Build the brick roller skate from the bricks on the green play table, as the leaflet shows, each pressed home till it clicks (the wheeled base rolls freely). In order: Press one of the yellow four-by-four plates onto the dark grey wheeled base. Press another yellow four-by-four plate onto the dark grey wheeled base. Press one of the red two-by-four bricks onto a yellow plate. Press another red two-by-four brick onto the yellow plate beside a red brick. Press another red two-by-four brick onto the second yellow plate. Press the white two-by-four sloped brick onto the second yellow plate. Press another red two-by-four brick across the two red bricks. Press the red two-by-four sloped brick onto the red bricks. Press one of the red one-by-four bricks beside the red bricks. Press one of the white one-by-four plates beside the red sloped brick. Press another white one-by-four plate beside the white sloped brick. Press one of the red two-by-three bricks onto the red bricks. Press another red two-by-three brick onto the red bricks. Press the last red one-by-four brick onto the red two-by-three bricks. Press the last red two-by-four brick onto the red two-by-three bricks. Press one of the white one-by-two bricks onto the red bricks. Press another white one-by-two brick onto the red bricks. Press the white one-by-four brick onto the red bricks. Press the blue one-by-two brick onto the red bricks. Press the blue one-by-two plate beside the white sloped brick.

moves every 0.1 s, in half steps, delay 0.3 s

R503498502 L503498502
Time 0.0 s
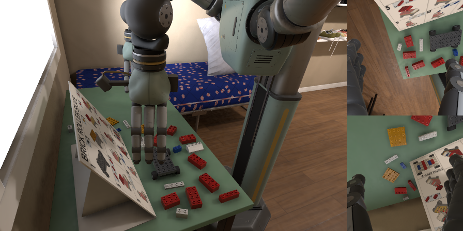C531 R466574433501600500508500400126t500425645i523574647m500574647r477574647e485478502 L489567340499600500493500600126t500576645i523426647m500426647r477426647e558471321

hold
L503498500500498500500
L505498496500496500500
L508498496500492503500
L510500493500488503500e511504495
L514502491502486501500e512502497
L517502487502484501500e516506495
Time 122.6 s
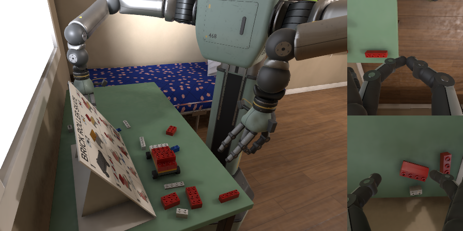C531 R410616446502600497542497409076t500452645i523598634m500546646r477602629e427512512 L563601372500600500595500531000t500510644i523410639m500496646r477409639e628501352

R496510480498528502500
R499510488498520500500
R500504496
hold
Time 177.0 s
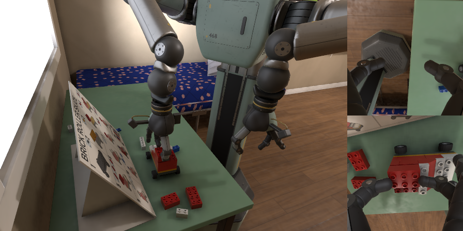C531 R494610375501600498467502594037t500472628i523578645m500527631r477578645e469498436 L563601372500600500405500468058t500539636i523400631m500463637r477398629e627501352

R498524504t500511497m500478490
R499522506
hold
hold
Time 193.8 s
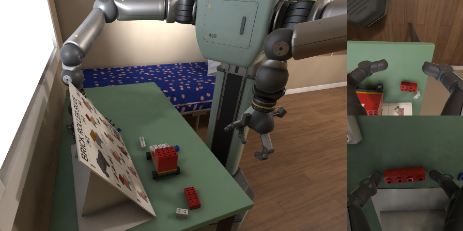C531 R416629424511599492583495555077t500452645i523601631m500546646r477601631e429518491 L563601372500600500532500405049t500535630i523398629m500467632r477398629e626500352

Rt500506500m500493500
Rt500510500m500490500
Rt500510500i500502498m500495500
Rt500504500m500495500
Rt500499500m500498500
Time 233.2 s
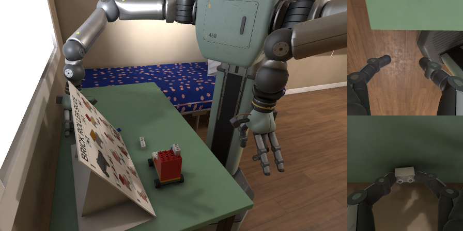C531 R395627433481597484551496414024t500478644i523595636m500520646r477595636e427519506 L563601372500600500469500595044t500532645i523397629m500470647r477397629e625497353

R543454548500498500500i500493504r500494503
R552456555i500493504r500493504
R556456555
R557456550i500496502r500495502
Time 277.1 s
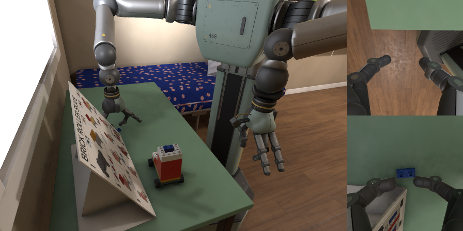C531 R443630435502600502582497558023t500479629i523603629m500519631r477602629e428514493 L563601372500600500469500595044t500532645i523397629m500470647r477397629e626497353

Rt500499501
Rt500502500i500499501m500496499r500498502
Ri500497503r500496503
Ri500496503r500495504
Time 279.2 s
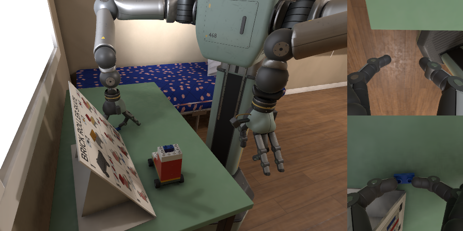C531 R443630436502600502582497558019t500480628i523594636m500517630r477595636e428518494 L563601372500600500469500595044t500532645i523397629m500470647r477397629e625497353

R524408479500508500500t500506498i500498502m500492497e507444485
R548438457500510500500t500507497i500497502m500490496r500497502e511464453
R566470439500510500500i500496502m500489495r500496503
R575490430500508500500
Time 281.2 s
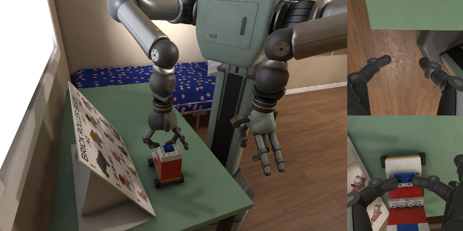C531 R495614387502600501595497532019t500481629i523579644m500517631r477580645e457512442 L563601372500600500469500595044t500532645i523397629m500470647r477397629e625497353

R500504502500500504500
R500508500503500506500
R500510498
R502508500
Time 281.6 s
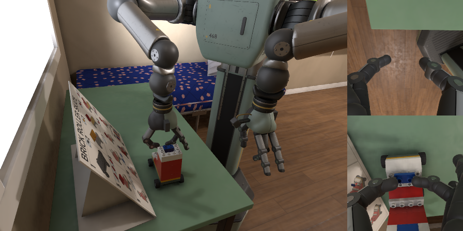C531 R495615387502600501595498532019t500481629i523578645m500517631r477580645e457512443 L563601372500600500469500595044t500532645i523397629m500470647r477397629e626497353

R500504502
hold
hold
hold
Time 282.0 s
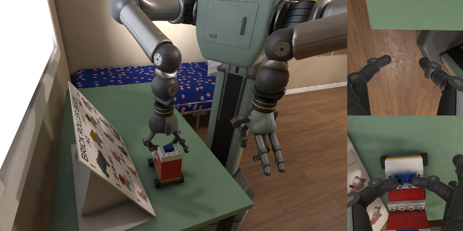C531 R496617386500600502595499532019t500481629i523578645m500517631r477580645e459513441 L563601372500600500469500595044t500532645i523397629m500470647r477397629e626497353

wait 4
R498498502500498500500
R498500502502498500500
R500502502
R500506502
hold
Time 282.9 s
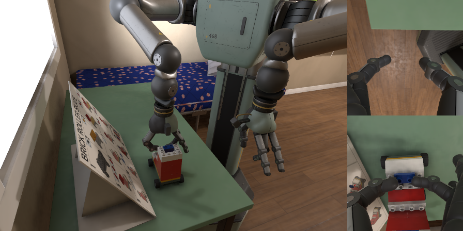C531 R495617386500600502594499533019t500481629i523578645m500517631r477580645e459513441 L563601372500600500469500595044t500532645i523397629m500470647r477397629e626497353

hold
hold
hold
R500498502
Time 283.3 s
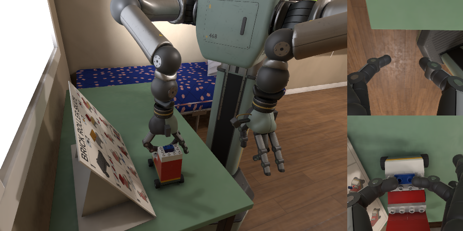C531 R495618386500600503594499533019t500481629i523578645m500517631r477580645e460513440 L563601372500600500469500595044t500532645i523397629m500470647r477397629e626497353

hold
R502498500509502507500e534488474
R504498498516506514500e564478455
R504502496511504513500
R502504500
hold
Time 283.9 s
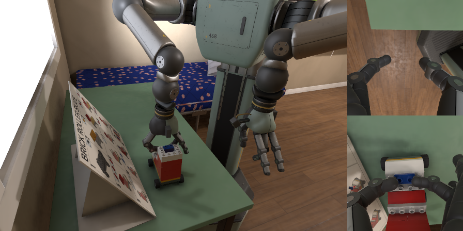C531 R495618386497600507595501532019t500481629i523578645m500517631r477580645e463512438 L563601372500600500469500595044t500532645i523397629m500470647r477397629e626497353

R499504506
R498504504
hold
hold
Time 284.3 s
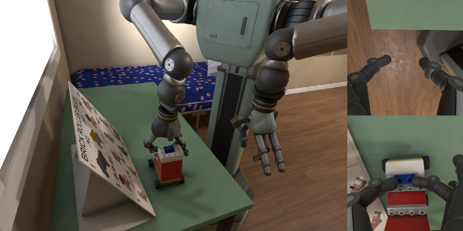C531 R496618385492599511595504531019t500481629i523578645m500517631r477580645e469510434 L563601372500600500469500595044t500532645i523397629m500470647r477397629e625497353

R498500504
R498496504
R500496504508502503500
R500498502517502504500e549498473
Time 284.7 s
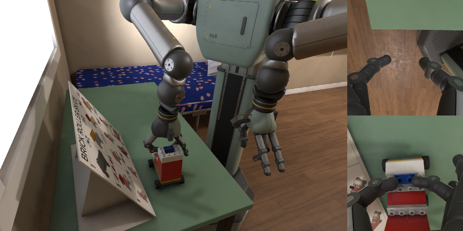C531 R496618385492599511595504531019t500481629i523578645m500517631r477580645e469510434 L563601372500600500469500595044t500532645i523397629m500470647r477397629e625497353

R502500500519500506500e565496467
R502498498517500506500
R500502500510500503500
R498506504
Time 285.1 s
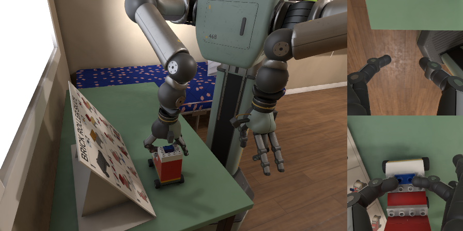C531 R495618385490598519595503531019t500481629i523578645m500517631r477580645e474510431 L563602372500600500469500595044t500532645i523397629m500470647r477397629e626497353

hold
R498504504
hold
hold
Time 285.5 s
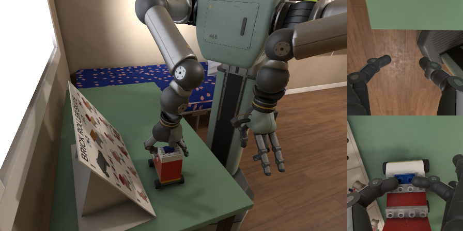C531 R496618385488596525595504531019t500481629i523578645m500517631r477580645e482511427 L563601372500600500469500595044t500532645i523397629m500470647r477397629e625497353

hold
R498504504
hold
R498502504
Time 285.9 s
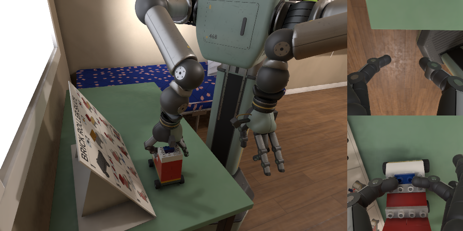C531 R496618385488596525595504531019t500481629i523578645m500517631r477580645e482511427 L563601372500600500469500595044t500532645i523397629m500470647r477397629e625497353

R498496504
R498496504498502498500t500513492m500481490
R498496502493502495500
R498498502493500495500
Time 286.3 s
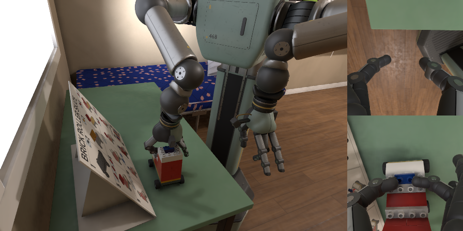C531 R496618385488596525595504531019t500481629i523578645m500517631r477580645e482511427 L563601372500600500469500595044t500532645i523397629m500470647r477397629e626497353

R498502502
hold
R500502504
hold
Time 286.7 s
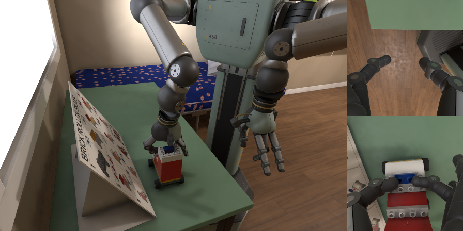C531 R495618385491597522595502531019t500481629i523578645m500517631r477580645e479510429 L563601372500600500469500595044t500532645i523397629m500470647r477397629e626497353

hold
R500500504
R500496502
hold
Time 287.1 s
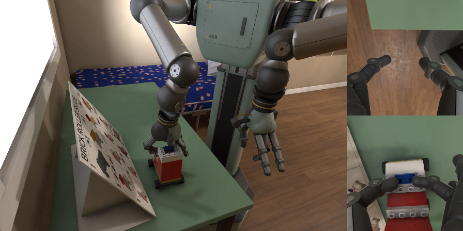C531 R495618385491597522595502531019t500481629i523578645m500517631r477580645e478510429 L563601372500600500469500595044t500532645i523397629m500470647r477397629e626497353

R500498500
R500502502
R500504502
hold
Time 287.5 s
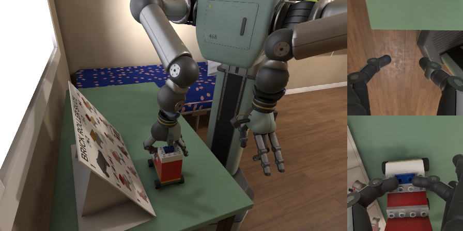C531 R495618385491597522595502531019t500481629i523578645m500517631r477580645e478510429 L563602372500600500469500595044t500532645i523397629m500470647r477397629e626497353

hold
R498504504
hold
hold
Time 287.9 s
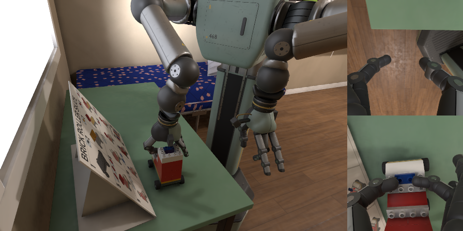C531 R495618384491597522595502531019t500481629i523578645m500518631r477580645e479511429 L563601372500600500469500595044t500532645i523397629m500470647r477397629e626497353

hold
R500500504
R500496502
hold
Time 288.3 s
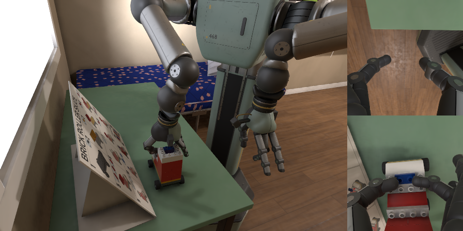C531 R495618384491597522595502531019t500481629i523578645m500518631r477580645e479511429 L563601372500600500469500595044t500532645i523397629m500470647r477397629e626497353

hold
R500500502
R500504502
hold
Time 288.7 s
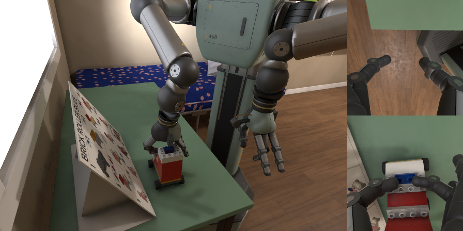C531 R495618384491597522595502531019t500481629i523578645m500517631r477580645e479511429 L563602372500600500469500595044t500532645i523397629m500470647r477397629e626497353

hold
R498500502
R498496502
hold
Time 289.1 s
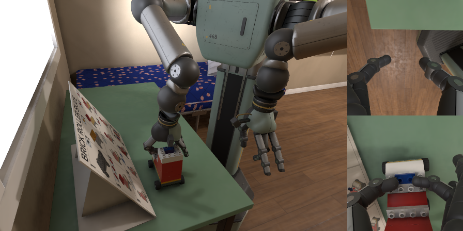C531 R495618384491597522595502531019t500481629i523578645m500518631r477580645e479511429 L563601372500600500469500595044t500532645i523397629m500470647r477397629e626497353

R498498500
R500500500
R500504502
hold
